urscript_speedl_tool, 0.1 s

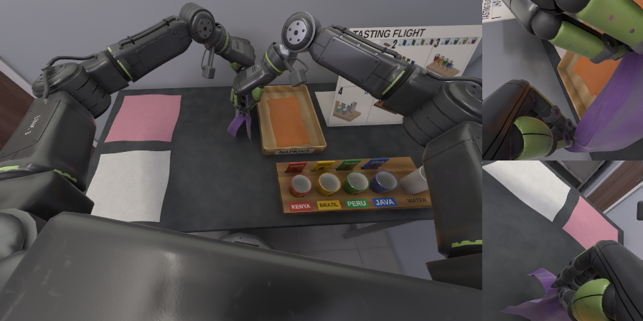R 18 389 388, 0 100 1, -100 0 -4, 0, tips 14 55 118, 21 58 126, 3 57 125, -13 53 122, -28 54 109. L 1 390 557, -2 90 44, -100 0 -4, 0, tips 14 -44 125, 24 -50 125, 4 -50 127, -13 -47 121, -28 -49 109. Base. Head 10 60. Camera 539, 0 87 50, 100 0 0

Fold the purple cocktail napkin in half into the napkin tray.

speedl(in_tool([0.001, -0.004, -0.001, 0.00, 0.00, 0.00]), a=5) # right
rq_move(255) # right
set_thumb([0.000, 0.000, 0.000]) # right
set_index([0.000, 0.000, 0.000]) # right
set_middle([0.000, 0.000, 0.000]) # right
set_ring([0.000, 0.000, 0.000]) # right
set_little([0.000, 0.000, 0.000]) # right
speedl(in_tool([0.000, 0.000, 0.000, 0.00, -0.03, 0.00]), a=5) # left
rq_move(254) # left
set_thumb([0.000, 0.000, 0.000]) # left
set_index([0.000, 0.000, 0.000]) # left
set_middle([0.000, 0.000, 0.000]) # left
set_ring([0.000, 0.000, 0.000]) # left
set_little([0.000, 0.000, 0.000]) # left
set_base([0.000, 0.000, 0.00])
set_head([0.00, 0.00])
